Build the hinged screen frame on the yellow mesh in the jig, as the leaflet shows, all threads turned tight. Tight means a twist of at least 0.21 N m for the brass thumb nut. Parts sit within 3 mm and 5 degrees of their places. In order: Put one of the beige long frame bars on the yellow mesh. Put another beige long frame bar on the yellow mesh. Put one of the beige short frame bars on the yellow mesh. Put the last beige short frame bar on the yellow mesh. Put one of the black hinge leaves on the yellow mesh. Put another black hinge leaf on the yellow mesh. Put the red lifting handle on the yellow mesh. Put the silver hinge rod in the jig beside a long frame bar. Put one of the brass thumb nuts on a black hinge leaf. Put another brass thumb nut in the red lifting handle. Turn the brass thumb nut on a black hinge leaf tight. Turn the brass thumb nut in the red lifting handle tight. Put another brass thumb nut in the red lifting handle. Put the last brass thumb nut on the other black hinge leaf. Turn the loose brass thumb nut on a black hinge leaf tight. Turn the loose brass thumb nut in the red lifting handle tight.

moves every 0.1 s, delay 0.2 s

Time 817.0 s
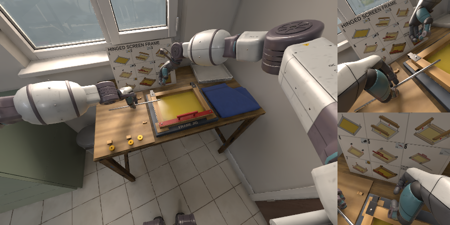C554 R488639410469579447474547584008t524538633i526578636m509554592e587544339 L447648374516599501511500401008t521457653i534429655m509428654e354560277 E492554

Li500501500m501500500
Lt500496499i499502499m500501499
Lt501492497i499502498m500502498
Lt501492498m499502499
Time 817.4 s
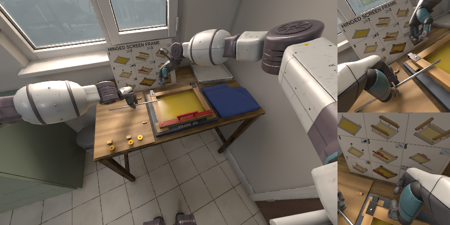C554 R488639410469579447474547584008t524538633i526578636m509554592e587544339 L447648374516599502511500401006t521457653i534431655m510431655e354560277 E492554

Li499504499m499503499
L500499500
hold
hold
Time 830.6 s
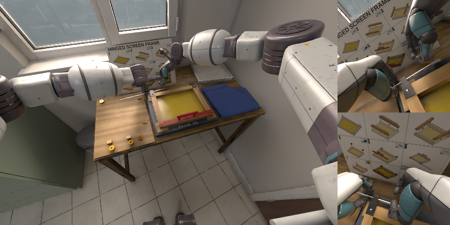C554 R488639410469579447474547584008t524538633i526578636m509554592e587544339 L464645397500600500531500405003t521454653i534432655m509431654e381560304 E492554

R499515490500501500500
R496515490
R496515490
R496511492
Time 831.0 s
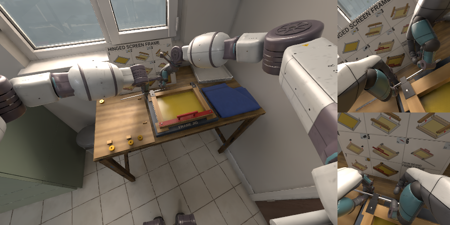C554 R487644407468579447475547585008t524538633i526578636m509554592e587545339 L464645397500600500531500405003t521454653i534432655m509431654e381560304 E492554

R497506496
R498503498
hold
Rt500501500i500498500
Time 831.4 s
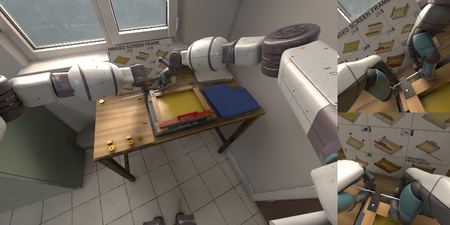C554 R486647404468579447475547585008t524538633i526578636m509554592e587547339 L464645397500600501531500405003t521454653i534432655m509431654e381560304 E492554

Rt500505500i500495500
hold
Ri501495500
Rt500503500i501495500
Rt500498500i501495500
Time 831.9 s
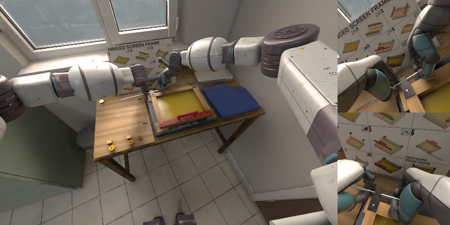C554 R486648404468579447475547585002t524542633i527574636m509554592e587547339 L464645397500600500531500405003t521454653i534432655m509431654e381560304 E492554

Rt500497500i500495500
Rt500500499i500498500
Rt500505499i500498499
Rt501509497i501495497m500500496
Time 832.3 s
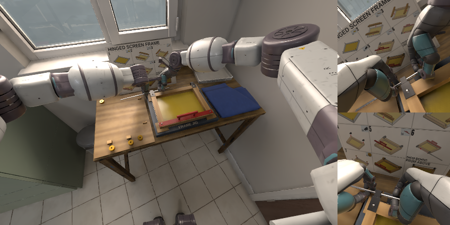C554 R486648404468579447475547585000t524541634i527569636m509554592e587547339 L464645397500600500531500405003t521454653i534432655m509431654e381560304 E492554

Rt500501500i500499500m500500501
Rt501503499i501496498m500500499
Rt501506497i502492496m500500497
Rt501509496i502491495
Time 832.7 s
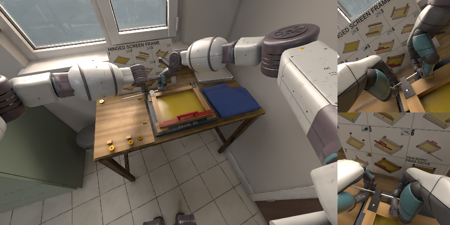C554 R486647404468579447475547585000t524545633i528567635m509554590e587547339 L464645397500600501531500405003t521454653i534432655m509431654e381560304 E492554

Rm500500496
Rt500510496i501490495m500500496
Rm500500496
Rm500500496
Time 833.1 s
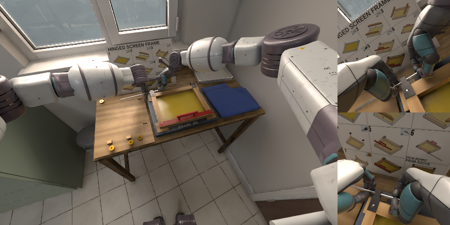C554 R486648404468579447475547585000t525545633i528566635m509555587e587547339 L464645397500600500531500405003t521454653i534432655m509431654e381560304 E492554

Rm500500496
hold
Rm500501497
Lt501488496i499506498m500506497
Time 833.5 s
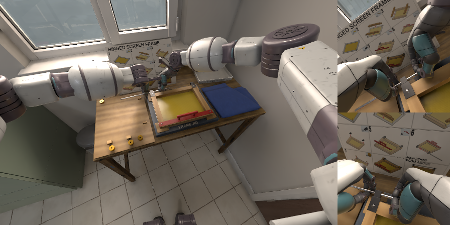C554 R486648404468579447475547585000t524545633i528566636m509555582e587547339 L464645397500600500531500405003t521454653i534432655m509431654e381560304 E492554

Lt500496499i500502499m500502499
Lt500501500i500499500m500499500
hold
Li500499500m500499500
L500500500t500501500i500499500m500499500
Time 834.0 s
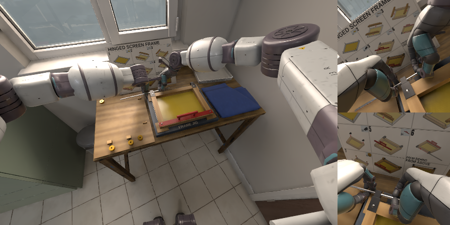C554 R486647404468579447475547585000t524545633i528566636m509556579e587547339 L464645397500600500531500405006t521456653i534430655m509430654e381560304 E492554

Lt500503500i500497500m500497500
Lt500507500i500492500m500493500
Lt501507500i500491500m500493500
Li500494500m500495500
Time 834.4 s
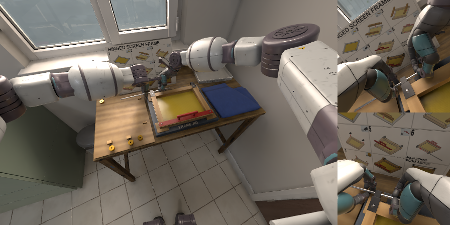C554 R486648404468579447475547585000t524545633i528566636m509556579e587547339 L464645397500600500531500405010t521458653i534428655m509428654e381560304 E492554

Lt501501500
Lm500499500
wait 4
R501500500 L500499500
R502501500 L500498500
R503501500 L500496500
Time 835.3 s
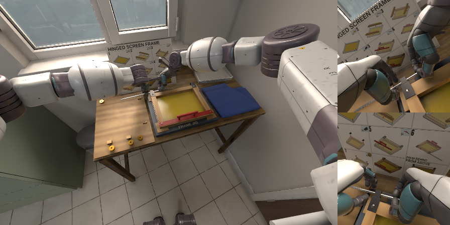C554 R486648404468579447475547585000t524545633i528566636m509556579e587547339 L464645397500600500531500405022t522463653i534421655m509421654e381560304 E492554

R504501501 L500495500
R504501501t501506497i502493496m500500499 L500494500
R505501501t501505498i501494497 L501494500
R505501501t501503498i501495497 L501494500
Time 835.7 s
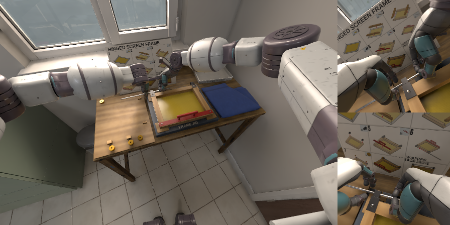C554 R487648405468579447475547585000t524545633i528566636m509556579e588547338 L463643397500600501531500405022t522463653i534421655m509421654e380560304 E492554

R506500502 L500494500
R506500502 L500494500
R506500502 L500494500
R506500501 L500494500
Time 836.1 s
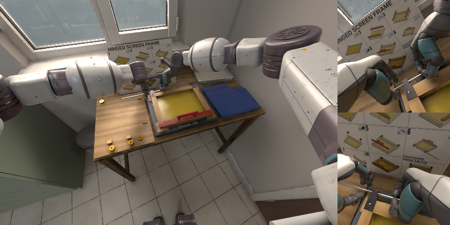C554 R489648405468579447475547585000t525544633i528566635m509556578e589548338 L464641397500600500531500405022t522463653i534421655m509421654e380559304 E492554

R506500501 L499495500
R506500502t500505498i501495497 L499495500
R505500502t500506498 L499495499
R505500502 L499494498
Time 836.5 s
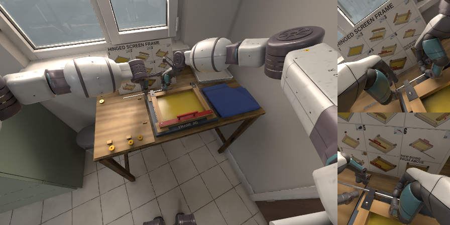C554 R491648406468579447475547585000t525544633i528566635m509556578e590548338 L464639397500600500531500405022t522463653i534421655m509421654e380558304 E492554

R505500502i501494497 L498495498e497494499
R506500502 L498495498
R506500502e502498500 L498495498
R506500502e502498500 L498495497
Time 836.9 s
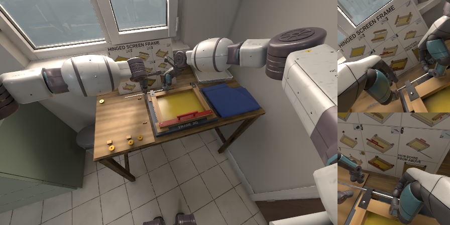C554 R494648407468579447475547585000t524545633i528566636m509556578e592548337 L463636396500600501531500405022t522463653i534421655m509421654e378556304 E492554

R505500502t500504498i501495497e502499499 L497496497
R505500501 L497496498
R506500501 L498496497
R506501501 L498496496
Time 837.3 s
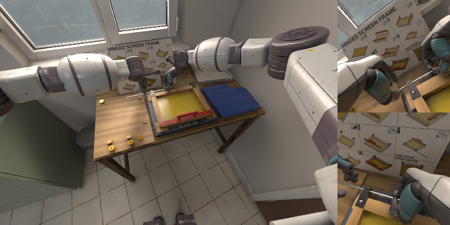C554 R496648407468579447475547585000t524545633i528566636m509556578e592548337 L462635395500600501531500405022t522463653i534421655m509421654e377555303 E492554

R506500502 L497496497
R505500502 L497496497
R505500502 L497497497
R505499501 L497497497
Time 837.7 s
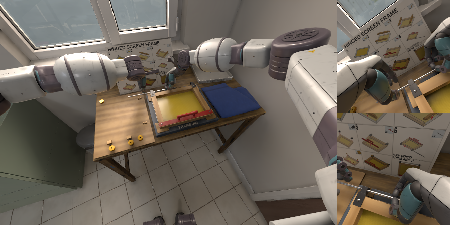C554 R498648408468579447475547585000t524545633i528566636m509556578e594548336 L461633394500600501531500405022t522463653i534421655m509421654e376554302 E492554

R506499501 L496497496
R506500502 L497497496
R505500502 L497497496
R505500502 L497498496
